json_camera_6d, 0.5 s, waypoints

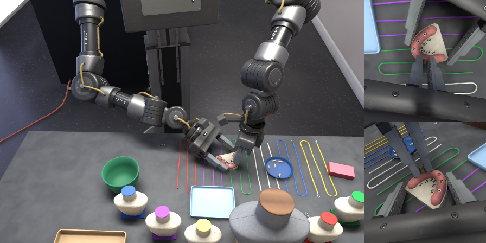R 147 116 945, 79 62 -5, -51 60 -61, 73. L 170 109 921, -17 74 65, 32 -58 75, 10. Camera 759, -2 -72 -69
{"right": {"position": [0.147, 0.116, 0.945], "rotation": [0.349, -0.508, -0.788, -0.510, 0.602, -0.614], "gripper": 0.073}, "left": {"position": [0.170, 0.109, 0.921], "rotation": [-0.931, -0.338, 0.138, 0.321, -0.580, 0.749], "gripper": 0.010}}

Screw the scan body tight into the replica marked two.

{"right": {"position": [0.147, 0.117, 0.946], "rotation": [0.352, -0.505, -0.788, -0.510, 0.603, -0.613], "gripper": 0.061}, "left": {"position": [0.169, 0.110, 0.920], "rotation": [-0.983, -0.081, -0.166, -0.071, -0.664, 0.744], "gripper": 0.013}}
